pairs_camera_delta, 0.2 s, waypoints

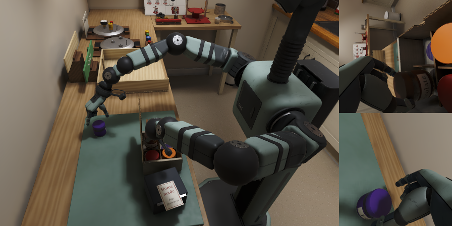R -308 26 967, -4 75 66, -78 38 -49, 52, tips 12 -5 105, 12 83 105, 6 37 62, -8 34 55. L -70 87 890, -48 48 74, -47 57 -68, 32, tips 13 -9 105, 13 -69 106, 5 -38 53, -9 -36 47. Base. Camera 1619, 5 -75 -66

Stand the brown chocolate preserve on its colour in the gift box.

R: position x=+0 y=+0 z=+0 grip=-1 thumb thumb_x=+0 thumb_y=+0 thumb_z=+0 index index_x=+0 index_y=+0 index_z=+0 middle middle_x=+0 middle_y=+0 middle_z=+0 ring ring_x=+0 ring_y=+0 ring_z=-1 | L: position x=-2 y=+24 z=+21 rotation rx=+0.0 ry=-0.1 rz=+0.1 grip=-15 thumb thumb_x=+1 thumb_y=-16 thumb_z=-2 index index_x=+1 index_y=+16 index_z=-2 middle middle_x=+0 middle_y=+0 middle_z=+1 ring ring_x=+0 ring_y=+0 ring_z=+1 | base forward=+0 left=+0 turn_left=+0.0
